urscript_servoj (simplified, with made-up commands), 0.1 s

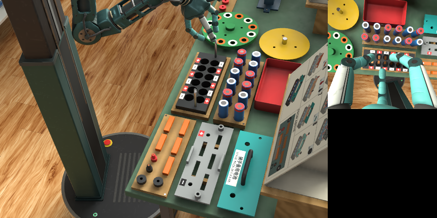R joints -10 -14 134 17 -67 134, 410 61 199, 41 -12 -91, -62 -76 -18, 41, tips 0 -29 153, 25 14 152, -25 14 152. Torso joints 803. Base. Camera 387 -1097 1114, -9 67 -74, 100 5 -8
servoj([-0.1756, -0.2515, 2.3345, 0.2979, -1.1722, 2.3343])
rq_move(185)
set_thumb([0.000, -0.029, 0.153])
set_index([0.025, 0.014, 0.152])
set_middle([-0.025, 0.014, 0.152])
set_torso([0.803])
set_base([0.000, 0.000, 0.0000])

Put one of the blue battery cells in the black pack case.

servoj([-0.1755, -0.2519, 2.3363, 0.3012, -1.1746, 2.3304])
rq_move(184)
set_thumb([0.000, -0.028, 0.152])
set_base([0.004, 0.000, -0.0171])
